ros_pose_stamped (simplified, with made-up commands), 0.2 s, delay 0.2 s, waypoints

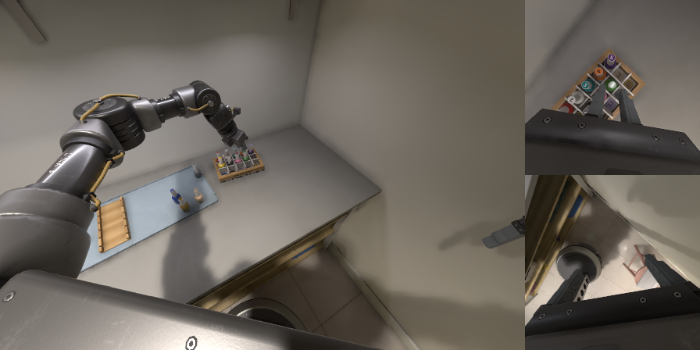R 365 -519 228, 0 0 -100, 0 -100 0, 110. L 714 210 128, 40 -20 -90, -45 -89 -1, 24. Base. Head 10 48. Camera 129 13 615, 66 12 -74, 17 -98 0
right_pose: {position: {x: 0.3648, y: -0.5191, z: 0.2282}, orientation: {x: 1.000, y: -0.001, z: 0.000, w: 0.000}}
right_gripper: {position: 0.1100}
left_pose: {position: {x: 0.7139, y: 0.2104, z: 0.1282}, orientation: {x: 0.947, y: -0.227, z: 0.222, w: 0.050}}
left_gripper: {position: 0.0245}
base: {forward: 0.0000, left: 0.0000, turn_left: 0.000}
head: {pan: 0.175, tilt: 0.833}

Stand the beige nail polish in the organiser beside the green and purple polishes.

right_pose: {position: {x: 0.3643, y: -0.5186, z: 0.2285}, orientation: {x: 1.000, y: -0.001, z: 0.000, w: 0.001}}
left_pose: {position: {x: 0.6268, y: 0.2600, z: 0.1327}, orientation: {x: 0.930, y: -0.293, z: 0.212, w: 0.067}}
left_gripper: {position: 0.0305}
base: {forward: 0.0006, left: 0.0000, turn_left: -0.001}
head: {pan: 0.174, tilt: 0.833}
